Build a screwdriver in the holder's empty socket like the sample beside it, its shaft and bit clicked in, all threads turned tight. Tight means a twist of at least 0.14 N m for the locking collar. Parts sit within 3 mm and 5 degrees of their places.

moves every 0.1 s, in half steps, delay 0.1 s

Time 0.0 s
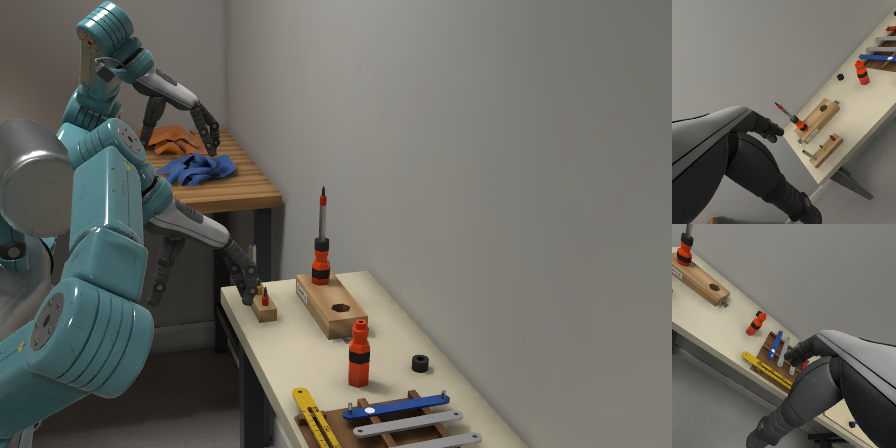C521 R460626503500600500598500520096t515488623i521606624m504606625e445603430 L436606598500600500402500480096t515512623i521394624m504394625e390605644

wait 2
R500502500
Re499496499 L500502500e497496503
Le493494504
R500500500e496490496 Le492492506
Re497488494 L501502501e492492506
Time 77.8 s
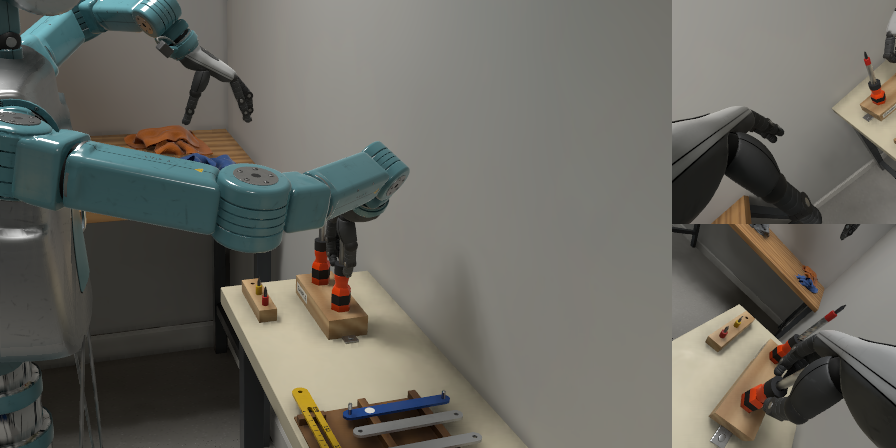C521 R507649584500600500469500595029t515525624i524569625m506569625e475597506 L446606655500600500405500467096t515512623i521394624m504394625e370568698

R500500500499516499500t500505500i500495500m500496500
R500500500500542500500t500504500i500495500m500496500
R501500499500570500500t500500499i500500499m501500500
R500500497501582499500t501505498i500499499m500499499
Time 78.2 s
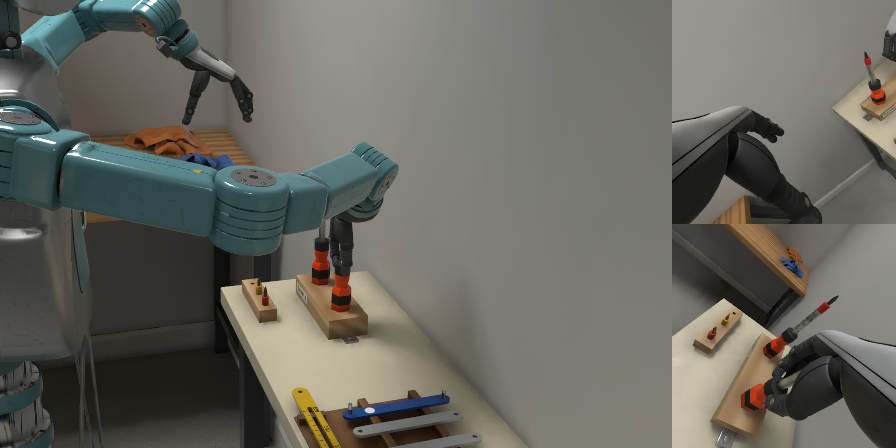C521 R507649584500600499491501600021t515529625i524564626m506565625e475596502 L446606655500600500405500467096t515512623i521394624m504394625e370568698

R499502499501582499500t502510497i499497499m500496498
R499500501501582501500t502512497i499494499m499494498
R499500501501584501500
R500500500501588499500
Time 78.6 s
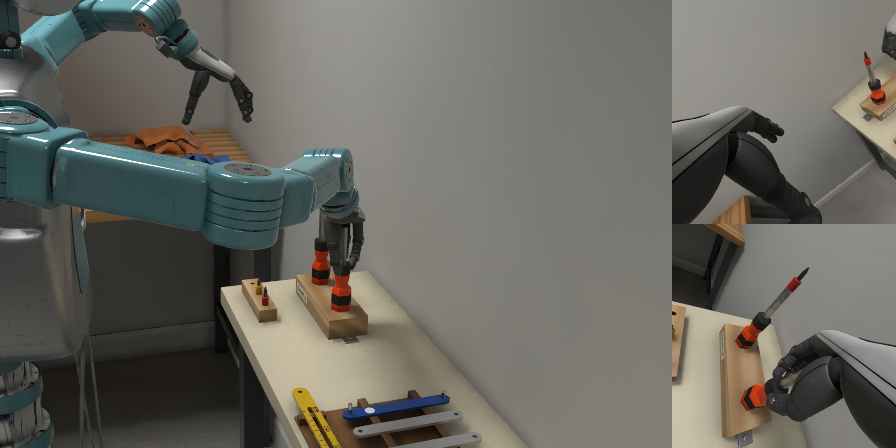C521 R507650584500600499549501587019t515531624i524565625m506565625e474592494 L446606655500600500405500467096t515512623i521394624m504394625e370568698

R500500500501594499500
R501500501501602499500
R501500501501606499500
R501500501501608499500
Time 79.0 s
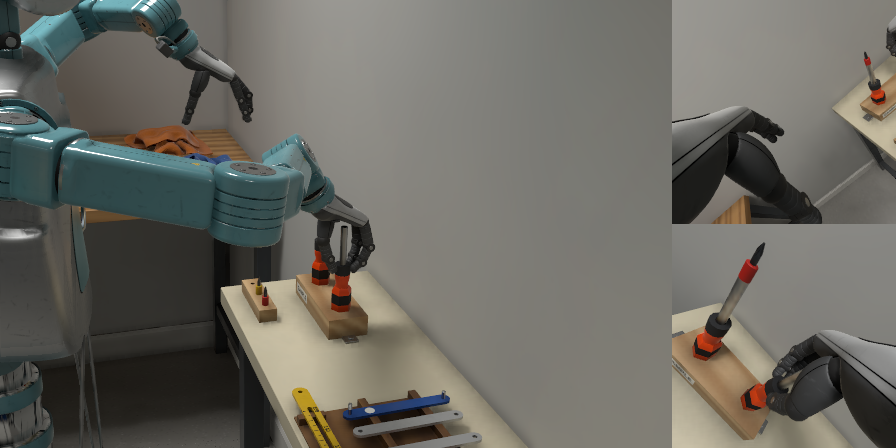C521 R507650584500600499593500536019t515531624i524565625m506565625e475593500 L446606655500600500405500467096t515512623i521394624m504394625e370568698

R503500500500608500500e500512593
R500500500500608500500
R500500500500608500500t502508498e487506598
R500502500500606500500t504507499i499496499m500497499e484480600
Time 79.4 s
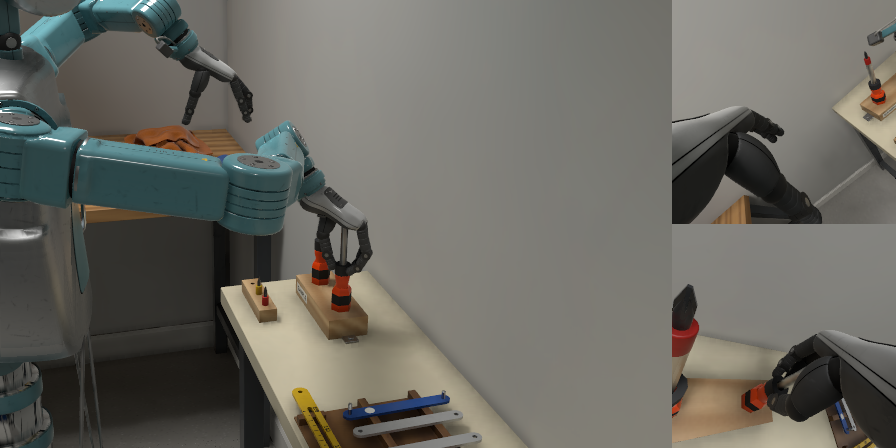C521 R507650584500600500591500459018t513531624i524564625m506564625e475597519 L446606655500600500405500467096t515512623i521394624m504394625e370568698

R500500500499584499500t505509498i499495499e484468578
R500498500499544499500t507510498m500496499
Rt509511497i498494498m500496498
hold
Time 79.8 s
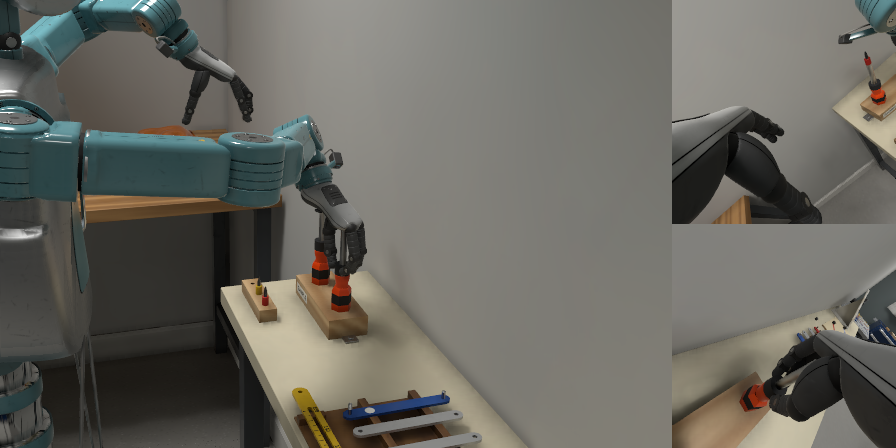C521 R507650584501600500562499422018t510531623i525564625m506563625e473593534 L446606655500600500405500467096t515512623i521394624m504394625e370568698

R503500500
R503500500500498500500t505505499i499497499m500498500
R503500500500494500500t500501500i501500500m500500501e503488497
R503500500500492500500t500499500i500501500m500501500e504482496
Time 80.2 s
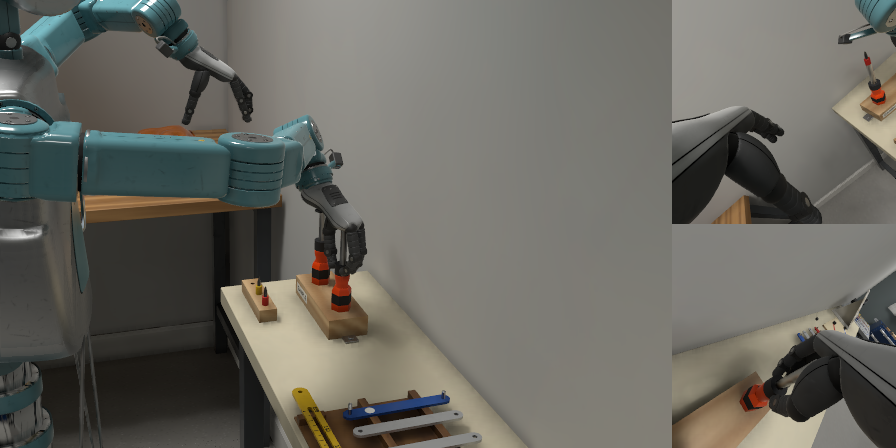C521 R507650584500600500563499423018t510531623i524565625m506563625e473593534 L446606655500600500405500467096t515512623i521394624m504394625e370568698

R501500501500492500500t500499500i500502500m500502500e503484494
R500500500500472500500t501498500i500502500m500503500e507484476
R501500499500436500500t501497500i500503500m500503500
R501500496499412501500t501497500i500503500m500503500
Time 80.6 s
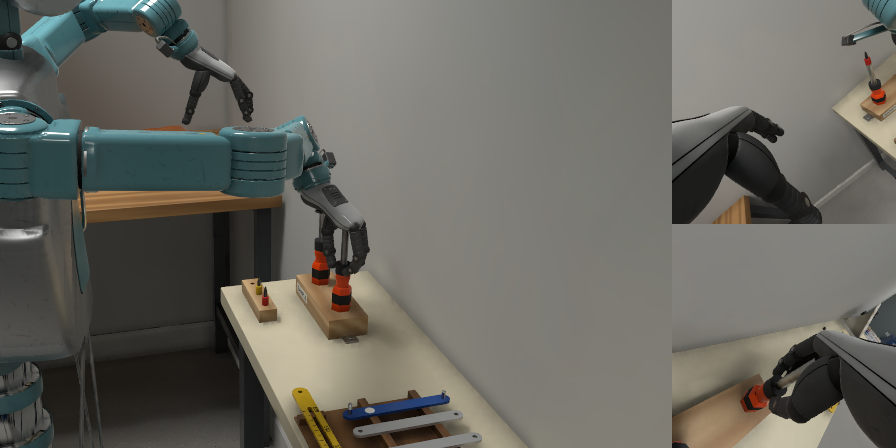C521 R507650584501600500575499434023t510528624i525567625m506566625e474590532 L446606655500600500405500467096t515512623i521394624m504394625e370568698

R500502497499404501500
R501500501500402500500t501498500
R501500501501402501500t502498500m500501500
R501500499500404503500
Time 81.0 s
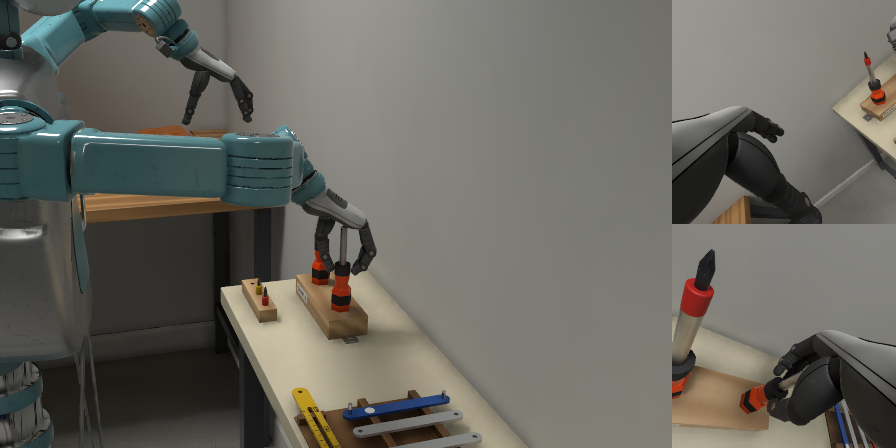C521 R507650584501600499600499499028t511525624i525569625m506568625e477587515 L446606655500600500405500467096t515512623i521394624m504394625e370568698

R501500499499404501500t502499500e496490428
R500500500500424500500t502500500i499500500m500501500
R501498501503462500500
hold
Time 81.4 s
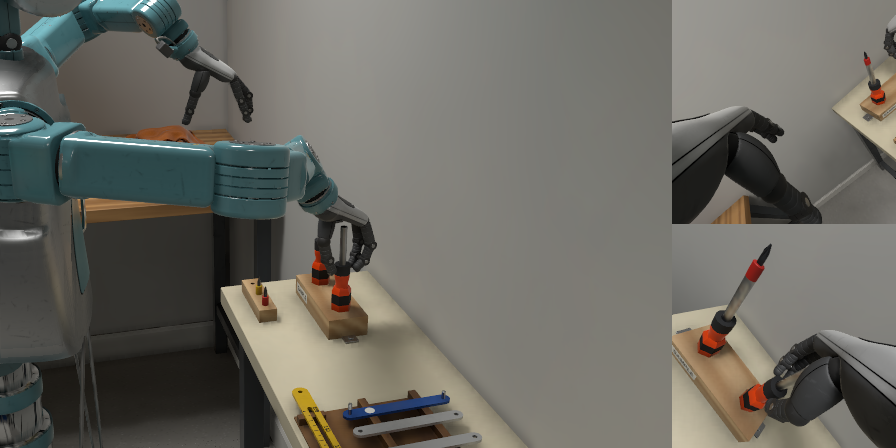C521 R507650584501600499583500555030t514524624i524570625m506569625e476586500 L446606655500600500405500467096t515512623i521394624m504394625e370568698

Rt501500500
hold
hold
R500500500500504500500t501501500i500498500m500498500
R500500500500508500500t501503500i500496500m500496500
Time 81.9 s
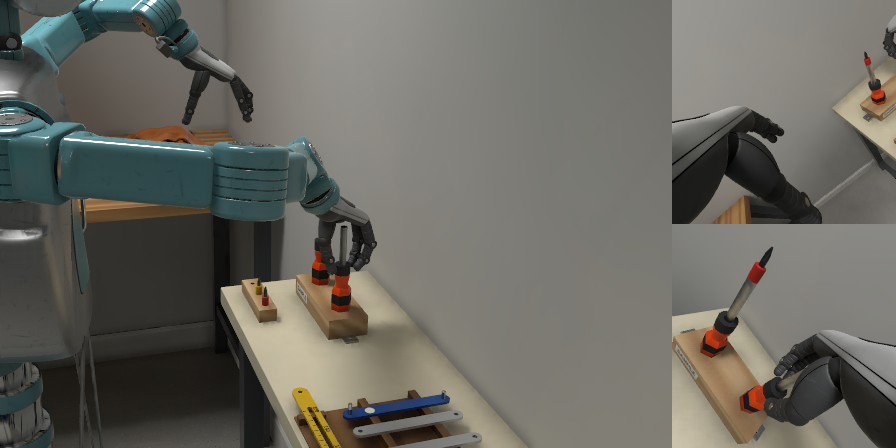C521 R507650584501600500583499556030t514524624i524570625m506570625e476586499 L446606655500600500405500467096t515512623i521394624m504394625e370568698

R500500500500510500500i500496500
R500502500500510500500t500503500i500496500m500496500
R500500500500510500500i500496500m500496500
R499500499500512500500t500498500i500498500m500499500
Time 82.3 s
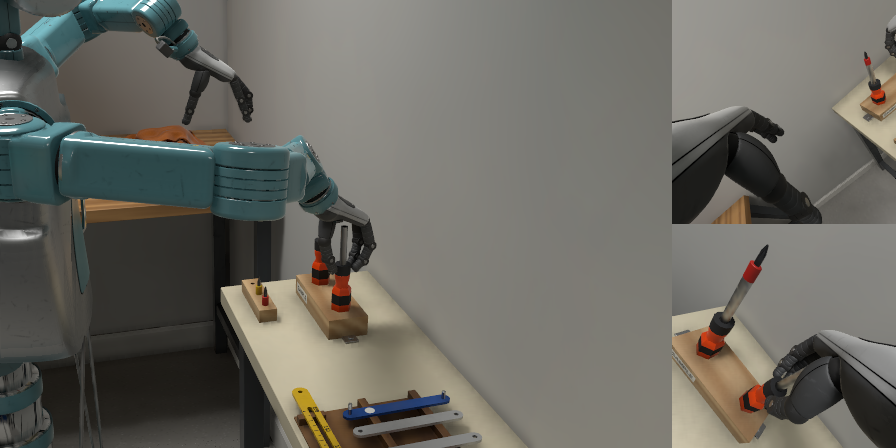C521 R508650584501600500586499551024t515527624i524565625m506565625e476586500 L446606655500600500405500467096t515512623i521394624m504394625e370568698

R500500500500522500500t501508499i499496499m500498499
R500500500500534500500t502519495i499492497m500494497
R500500500500540500500t503525492i498488496m500490496e503498534
R500500500500542500500m500491496
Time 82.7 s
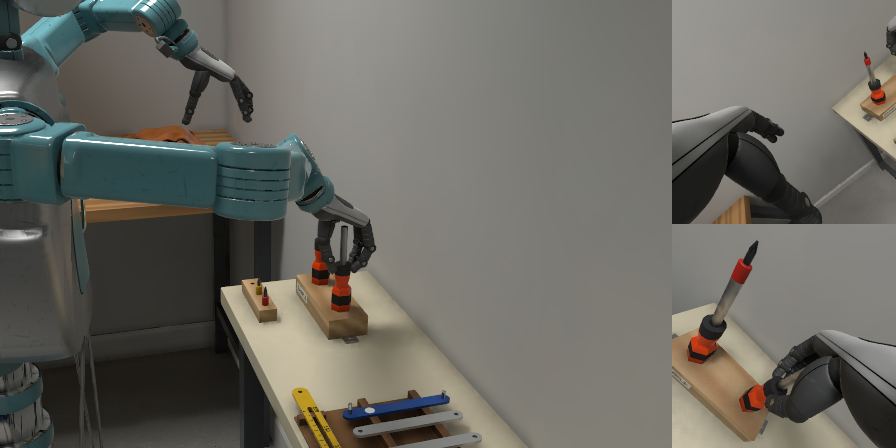C521 R507650584500600500593500537019t515529624i524564625m506562624e476587503 L446606655500600500405500467096t515512623i521394624m504394625e370568698

R500500500499542499500t504520493i498487496m500490496
R500500500499542499500t506522493i498487496m499489496
R501500499500542500500t508524492i498487496
R501500499500544500500m499488495
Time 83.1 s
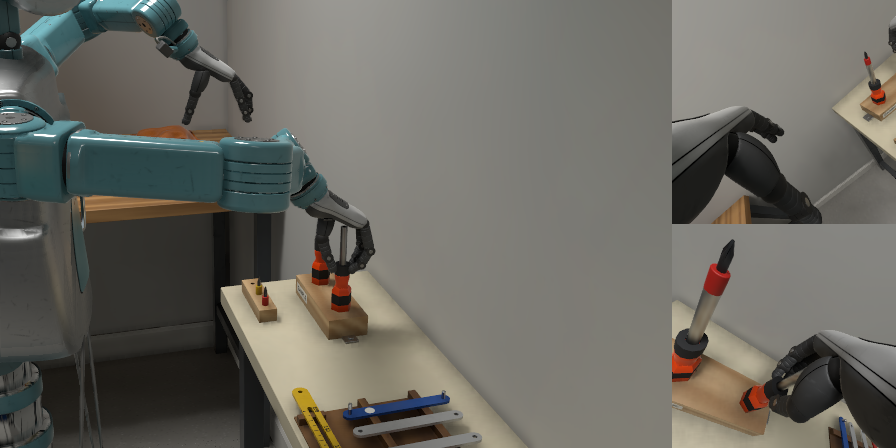C521 R507650584501600500600499507017t510530623i524562625m507562624e477587510 L446606655500600500405500467096t515512623i521394624m504394625e370568698

R501500499500544500500t511524491e499500541
R501500499500542500500
R500500497500542500500t513523492i497490496
R499500499499540501500
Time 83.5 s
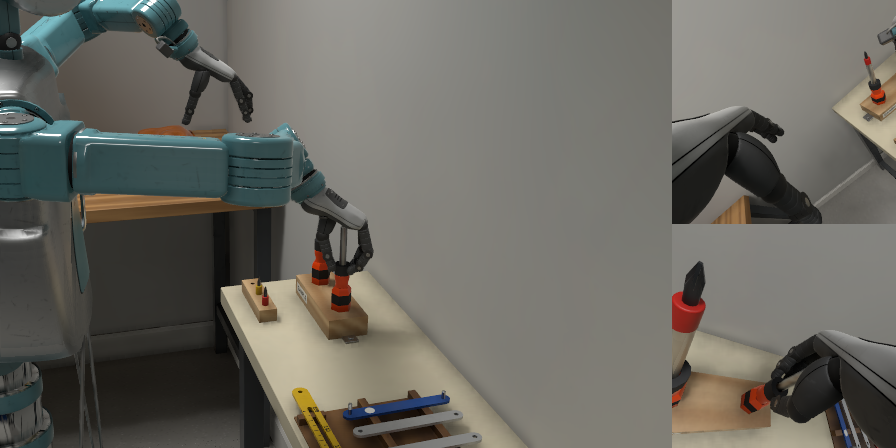C521 R507650584501600500597499477016t509530623i525560625m507562624e476588518 L446606655500600500405500467096t515512623i521394624m504394625e370568698

R500500500499526501500
Rt514521492m499491496
Rt515521493
Rt516521493
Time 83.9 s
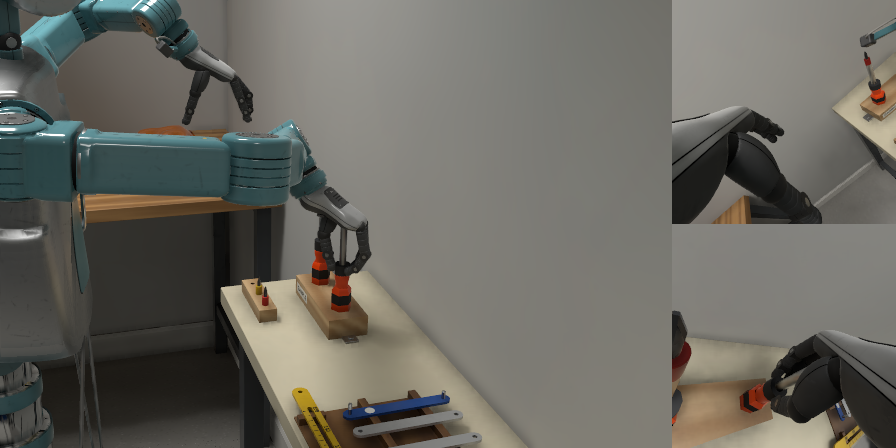C521 R507650583500600499591500459015t508531623i525561625m506561624e476589522 L446606655500600500405500467096t515512623i521394624m504394625e370568698

Rt512516495i498491497m500494497
Rt504505499i499497499m500498499
Rt500499500i500501500m500501500
R501500501500502500500t500499500m500501500
Rt501499500i500502500m500502500
Rt501498500i500503500m500503500
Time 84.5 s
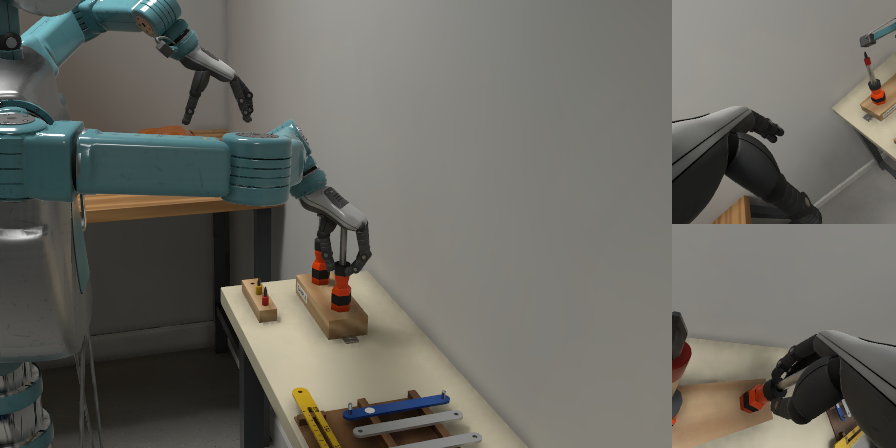C521 R507650584500600499591500459019t507529623i525563625m506562624e476589523 L446606655500600500405500467096t515512623i521394624m504394625e370568698

Rt503495500i500506500m500507500
Rt506491501i499509500m500509501
Rt506493501
Rt504496501m501504501
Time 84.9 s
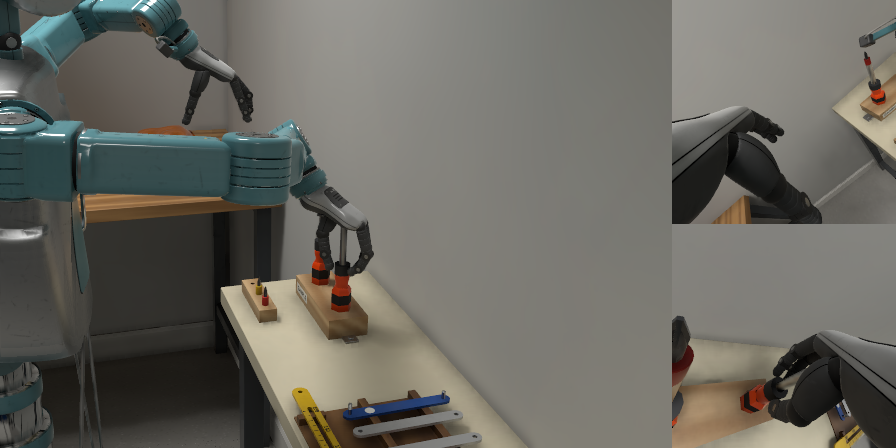C521 R507650584500600499591500458030t510524623i525569625m506569624e476589523 L446606655500600500405500467096t515512623i521394624m504394625e370568698

R499496499500498500500
R499476499500486500500t501500500m500501500
R500452500500472500500m500501500
R501426501500458500500e504452459
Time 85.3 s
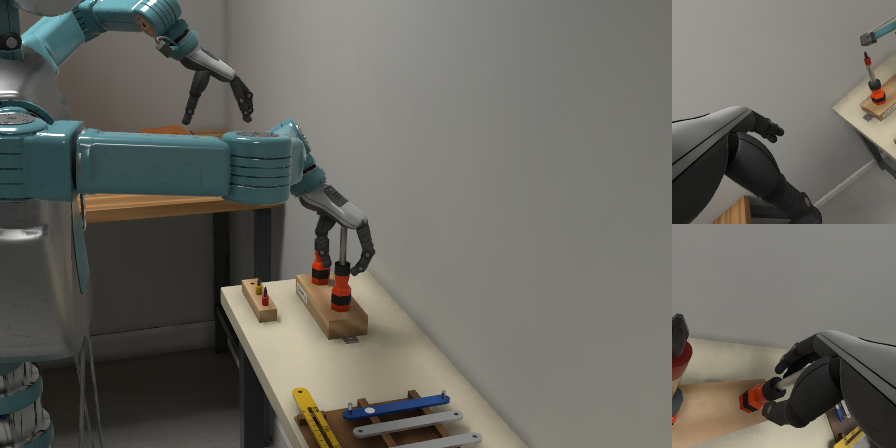C521 R507648584500600499593500462038t514520624i524573625m506572625e476588521 L446606655500600500405500467096t515512623i521394624m504394625e370568698

R500412500500450500500e503446452
R500418500500454500500e500452455
R500438500500464500500
R500464500500480500500
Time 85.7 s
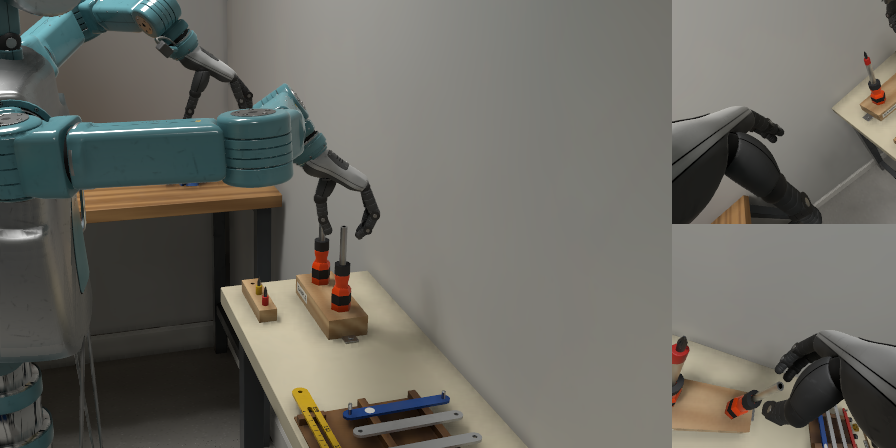C521 R507632584501600499600499493038t514520624i524573625m506573625e476578512 L446606655500600500405500467096t515512623i521394624m504394625e370568698

hold
hold
R501500501
hold
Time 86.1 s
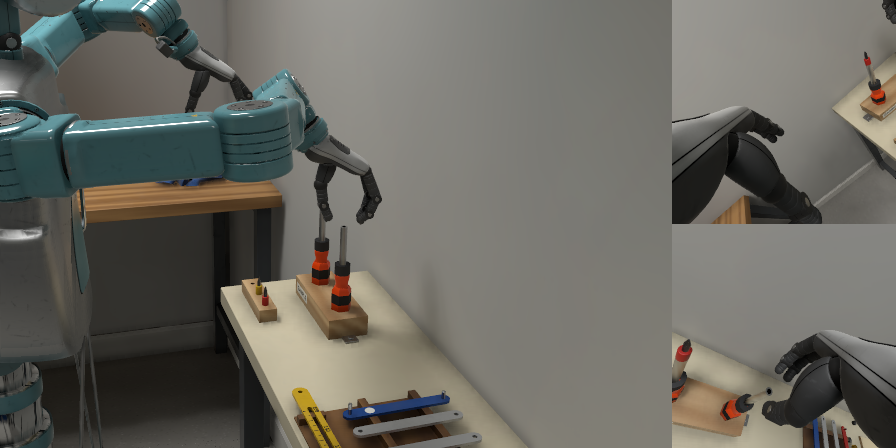C521 R507627584501600499600499502038t514520624i524573625m506573625e476576510 L446606655500600500405500467096t515512623i521394624m504394625e370568698

Rt500497501i499505501m500496498
Rt500487502i497515502m499483487
Rt500476501i495524501m499472468
Rt501473498i495525498m500477459
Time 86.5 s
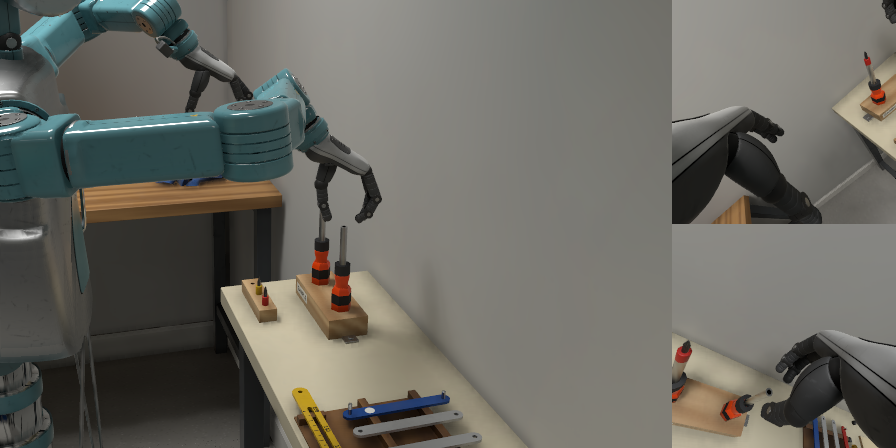C521 R507627584501600499600499502043t514515625i523580626m506566621e476576510 L446606655500600500405500467096t515512623i521394624m504394625e370568698

Rt501481497i494516496m501489466
Rm501497485
Rm500499494
Rm500501497
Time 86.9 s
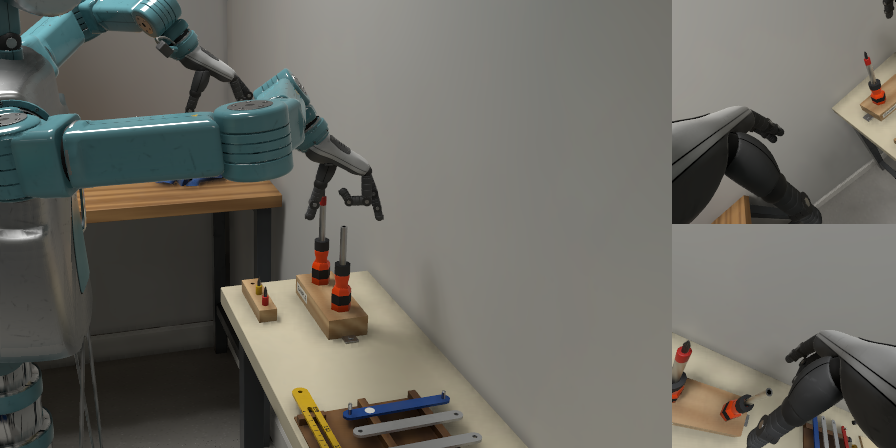C521 R507627584501600499600499502070t515489623i516604624m506543578e476576510 L446606655500600500405500467096t515512623i521394624m504394625e370568698

Rm500501497
hold
hold
R487506527t500501501i500494502
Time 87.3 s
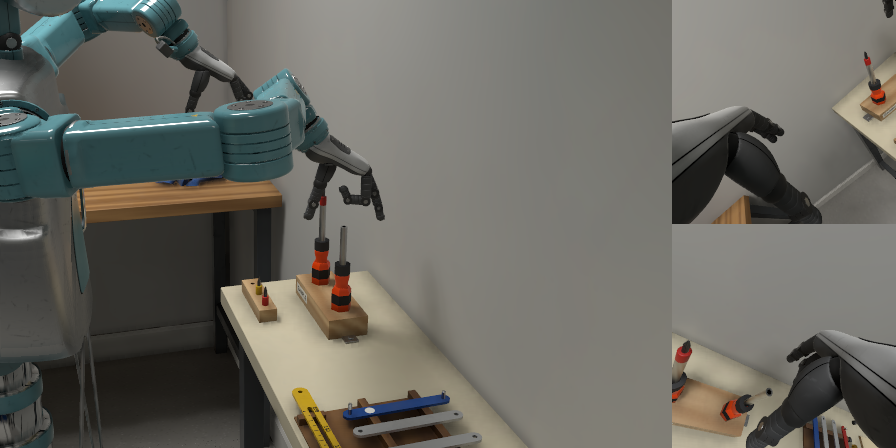C521 R507627584501600499600499502072t515488623i515605623m506544574e476576510 L446606655500600500405500467096t515512623i521394624m504394625e370568698

R470514552t500507501i500486502
R448540561t500512501i500483501
R431566549t500513501i500487500e497530554
R421584531501500501500t500510501i500489500e496538544
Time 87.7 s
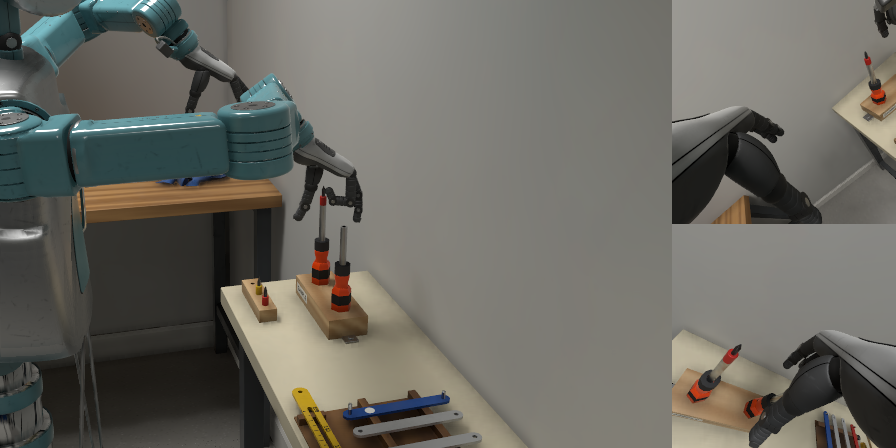C521 R499633594501600499600499502056t515496624i515589625m506544574e476578518 L446606655500600500405500467096t515512623i521394624m504394625e370568698

R419588515i500487500e496544530
R419588498t500503498i500488500
R422586484t500507499i500488500
R436568473t500510500i500489500
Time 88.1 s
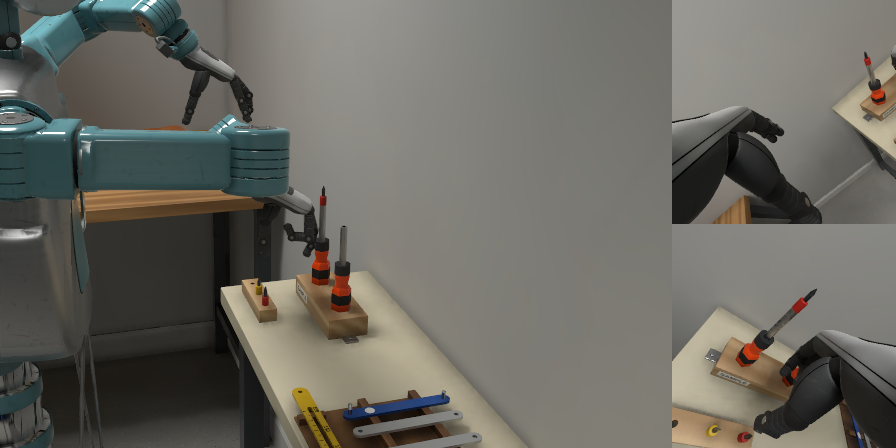C521 R482651596500600500600500502039t515505625i515575625m506544574e475588525 L446606655500600500405500467096t515512623i521394624m504394625e370568698

R453546470t500511500i500495500
R476522479t500511500i500496500
Rt500511500
Rt500511500
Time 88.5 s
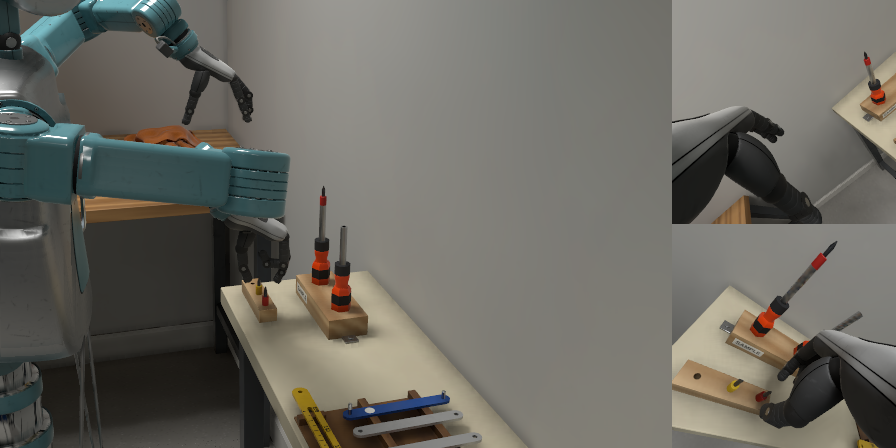C521 R474660591500600500600500502022t515518625i516567626m506543574e475595524 L446606655500600500405500467096t515512623i521394624m504394625e370568698

Rt500503499i500495499
Rt500510497i501487496m500500498
R500516500t500503500i499500500m500500501
R499538499500498500500t501508499i501495499m500500499e497514503
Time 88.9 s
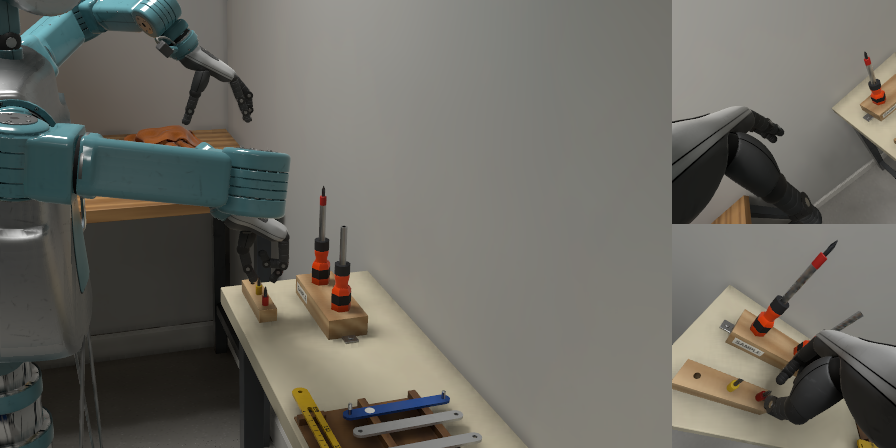C521 R474660591500600500600500502007t516528623i516558623m506543573e475595524 L446606655500600500405500467096t515512623i521394624m504394625e370568698

R499550499t499497501i499507502m500500501e497520503
R501544499t499498501e497520503
R500530500
hold
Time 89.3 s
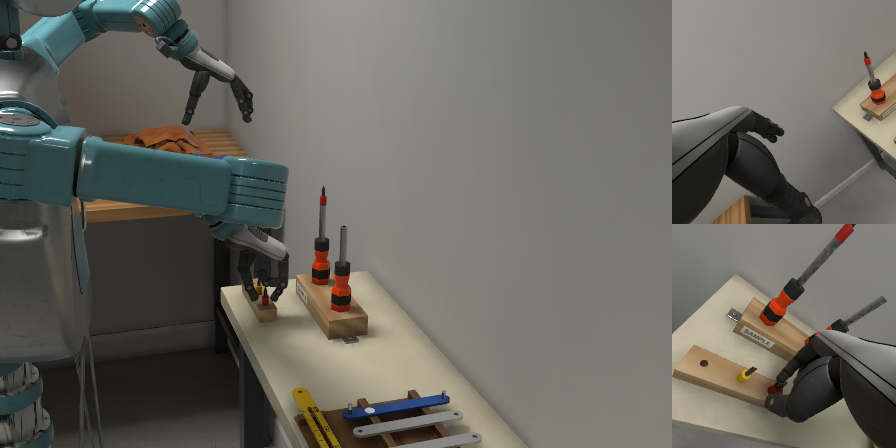C521 R474669591500600500600500503011t515528624i515564625m506543574e474599525 L446606655500600500405500467096t515512623i521394624m504394625e370568698

hold
Rt500502500i500499500
Rt500506500i500495500
Rt500506500i500495500
Rt500506500i500494500
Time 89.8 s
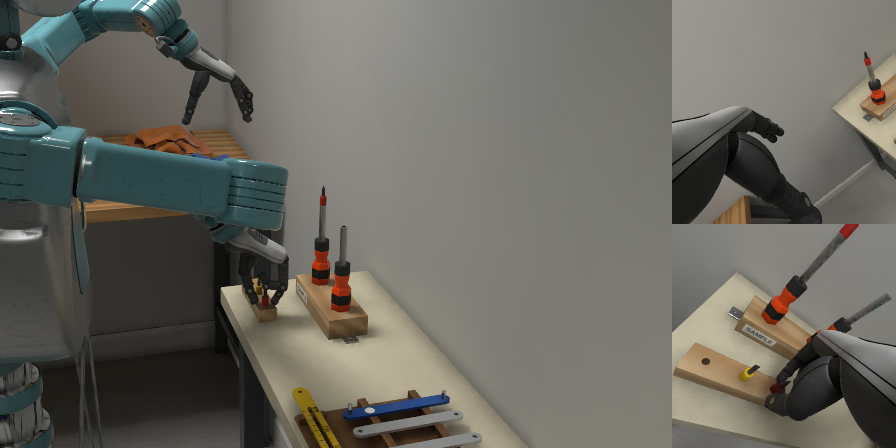C521 R474670591500600500600500503009t515530625i515563626m506543574e474600525 L446606655500600500405500467096t515512623i521394624m504394625e370568698

Rt500505500i501493500
Rt500505500i501493500
Rt500500499i501493499
Rt500505498i501492497m500500499
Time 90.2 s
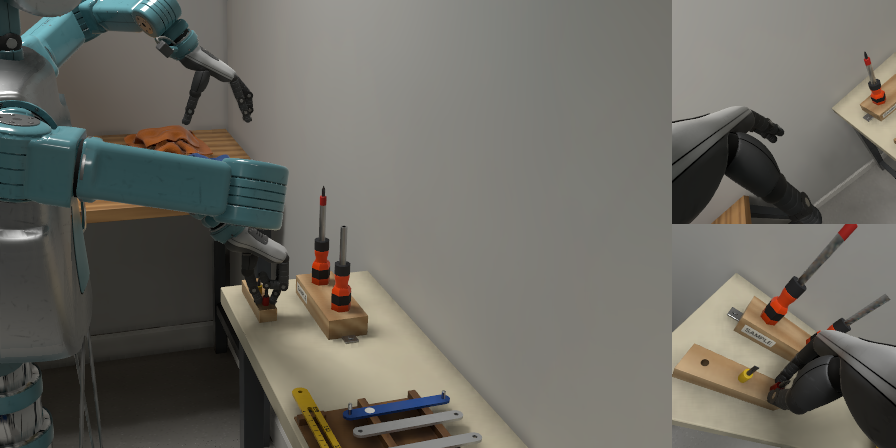C521 R474669591500600500600500503001t515535625i515560627m506543574e474599525 L446606655500600500405500467096t515512623i521394624m504394625e370568698

Rt501510497i502489496m500500497
Rt501514496i502487495
Rm500500497
R501488499m500500497
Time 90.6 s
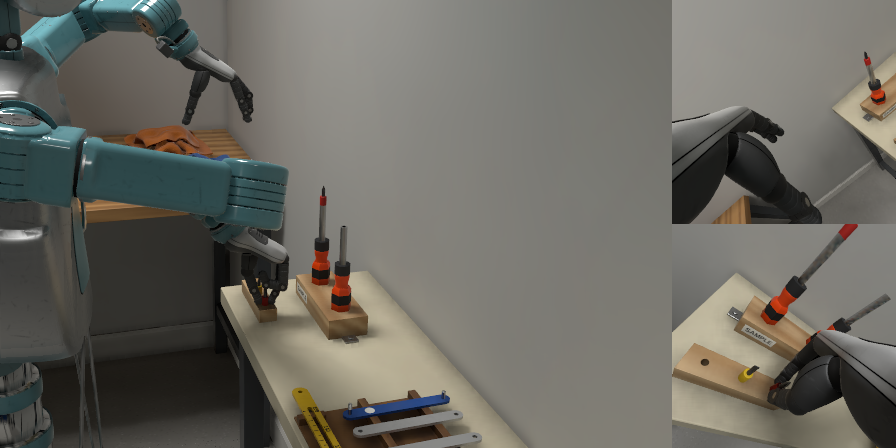C521 R474670591500600500600500503000t515536624i516557626m506544572e474599525 L446606655500600500405500467096t515512623i521394624m504394625e370568698

R504466499t502513496m500500497
R518438496t502512496m500500497
R538416493500502500500
R554404489499504501500m500500497e510438467
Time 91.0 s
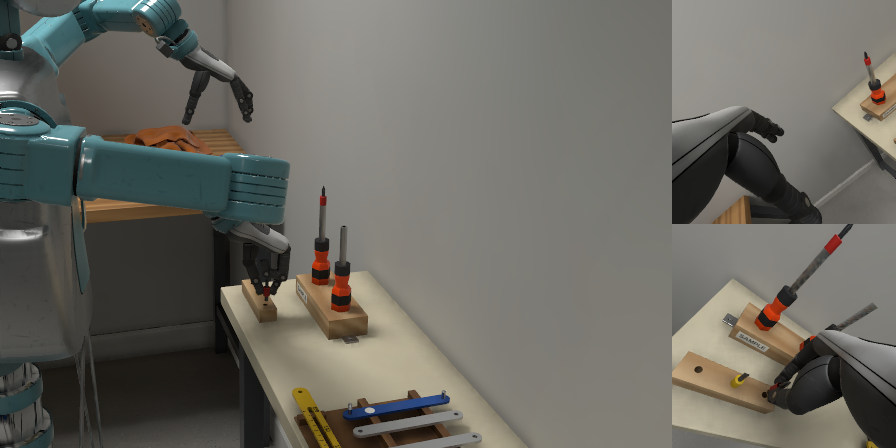C521 R476663591500600500600500503000t515536624i516557626m506544568e475596523 L446606655500600500405500467096t515512623i521394624m504394625e370568698

R559400486e507434467
R562400486500504500500m500500497e504438467
R565402486e501448467
R571408486500504500500m500501498e499454473
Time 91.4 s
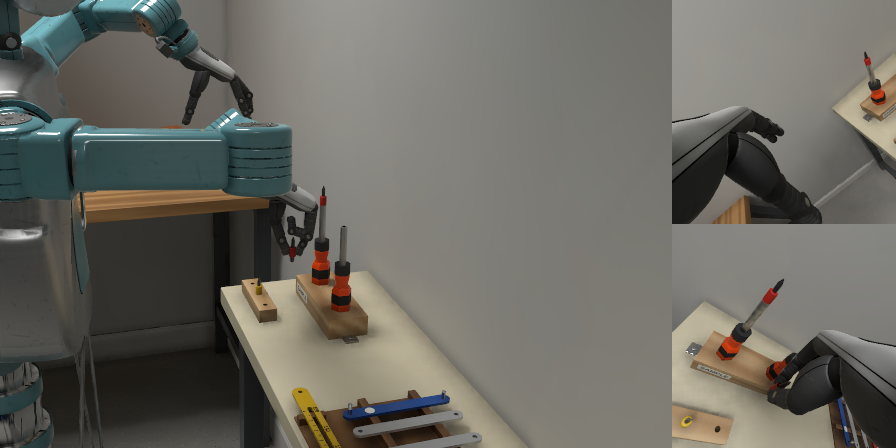C521 R488642588500600500600500500000t515536624i516557626m506544565e477583516 L446606655500600500405500467096t515512623i521394624m504394625e370568698

R575416485e497460477
R568442486500504500500e497474483
R557474489e499490490
R537496492e500500494
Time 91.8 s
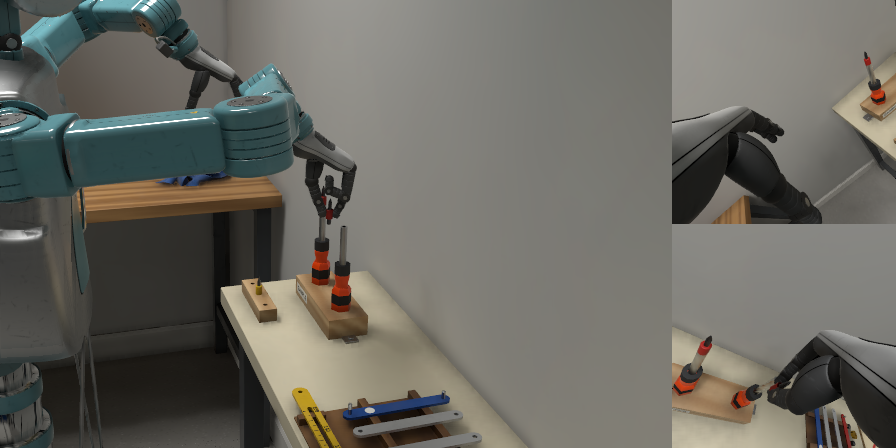C521 R502625585499600500600501498000t515536624i516557626m506545564e476575512 L446606655500600500405500467096t515512623i521394624m504394625e370568698

R516502496e500500497
hold
hold
hold
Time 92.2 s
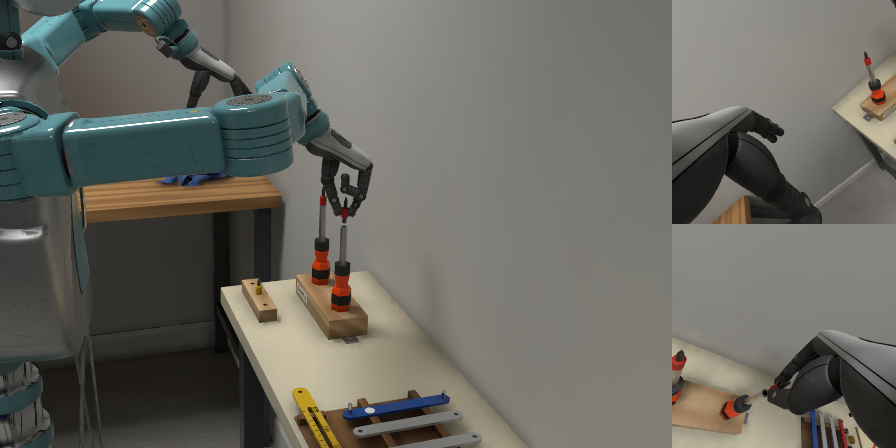C521 R507625584499600500600501497000t515536624i516557626m506545564e476575511 L446606655500600500405500467096t515512623i521394624m504394625e370568698

hold
hold
R499500501
hold
hold
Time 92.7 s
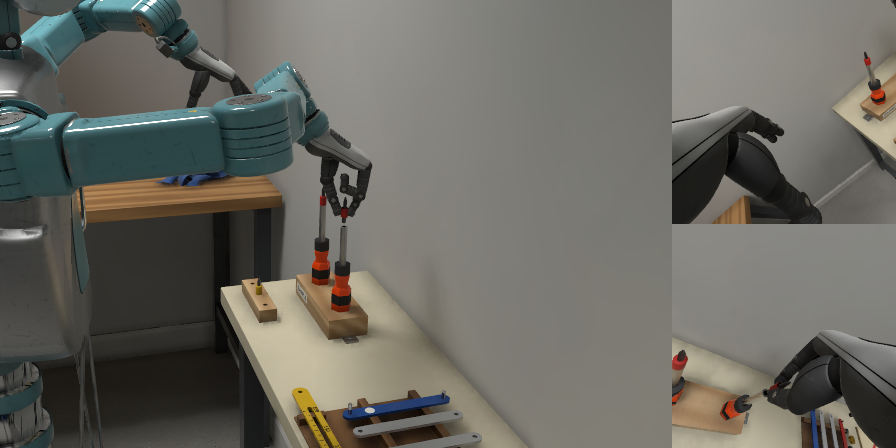C521 R507625584499600500600501497000t515536624i516557626m506545564e476575511 L446606655500600500405500467096t515512623i521394624m504394625e370568698

R500502500
R500504503497502497500
R500508503494502494500
R500510503
R499514501
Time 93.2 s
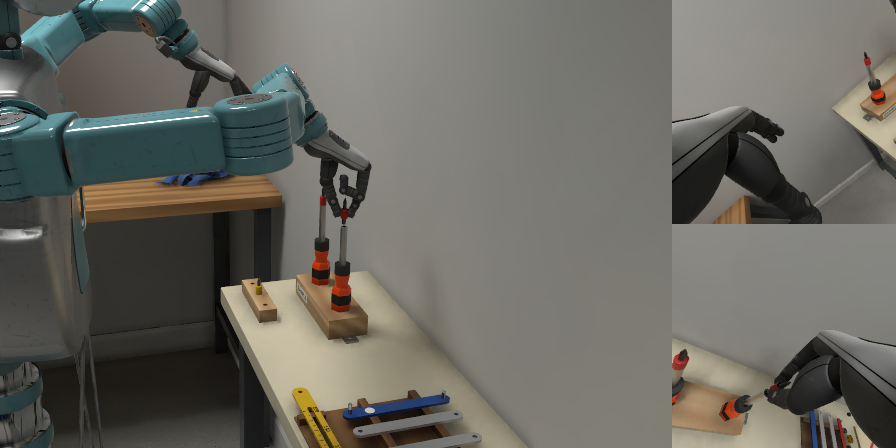C521 R507625584501600498600499497000t515536624i516557626m506545564e476575512 L446606655500600500405500467096t515512623i521394624m504394625e370568698

R500514500
R500512500500498500500
R500508500500486500500
R499506499500476500500
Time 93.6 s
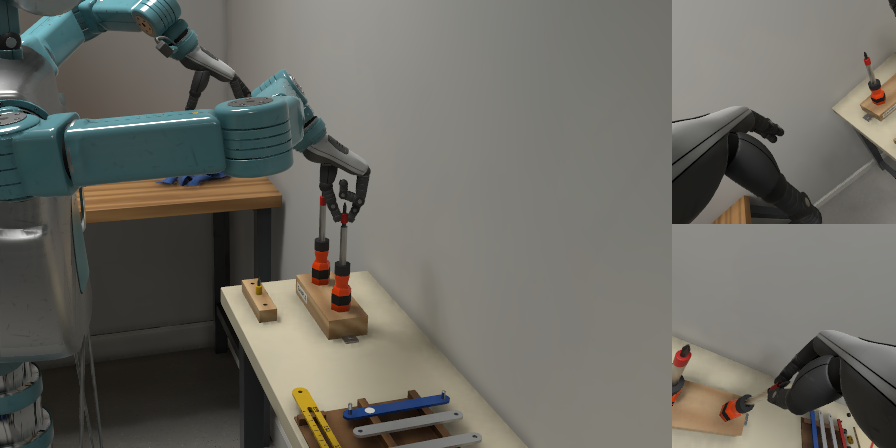C521 R507628584502600497600498497000t515536624i516557626m506545564e476576513 L446606655500600500405500467096t515512623i521394624m504394625e370568698

R499504499500480500500
hold
hold
Rt501509497i501491497m500500499
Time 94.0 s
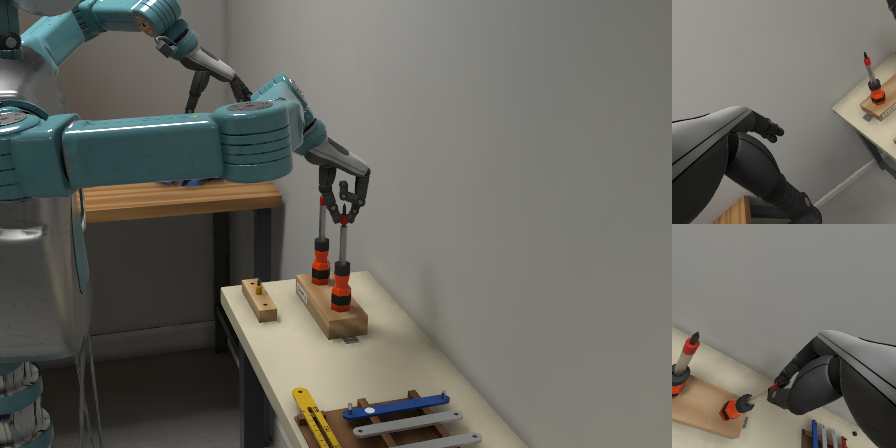C521 R507628584503600498600498509000t515536624i516557626m506545564e476576509 L446606655500600500405500467096t515512623i521394624m504394625e370568698

Rt500503499i500497499
Rt500499500i500501500m500500501
Rt500499500i500501500m500500501
Rt500498500i500501500
Rt500498500i500502500
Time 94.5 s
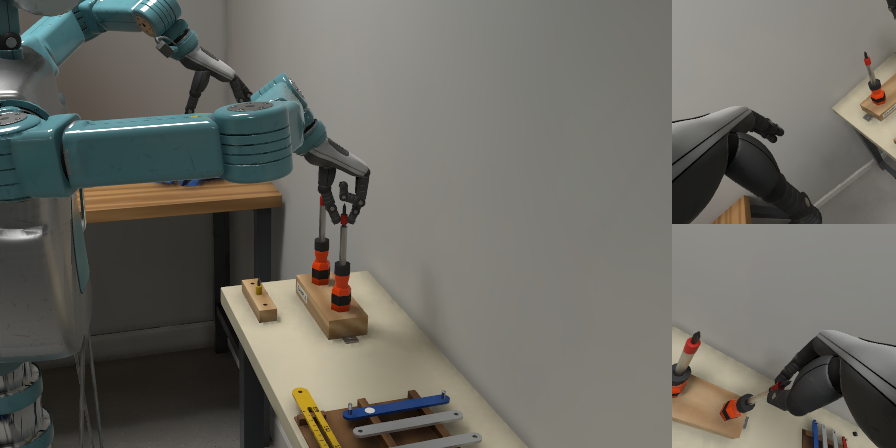C521 R507628584502600498600498509003t515534624i516559626m506545564e476576509 L446606655500600500405500467096t515512623i521394624m504394625e370568698

Rt500494500i499506499m500499501
Rt500494500i499507499m500498504
Rt500496500i499505500m500499503
Rt500499500i500501500m500498505
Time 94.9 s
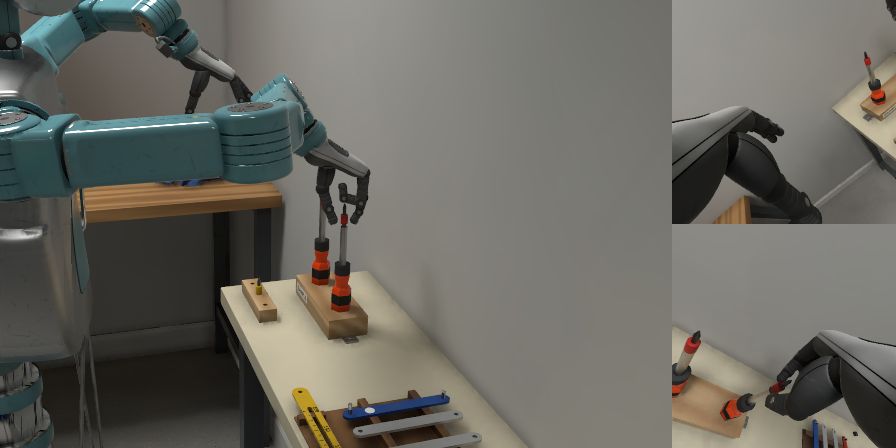C521 R507628584502600498600498509011t515529624i515565625m507544567e476577509 L446606655500600500405500467096t515512623i521394624m504394625e370568698

R500498500m500500506
R500484500
R500468500m500501504
R501460499
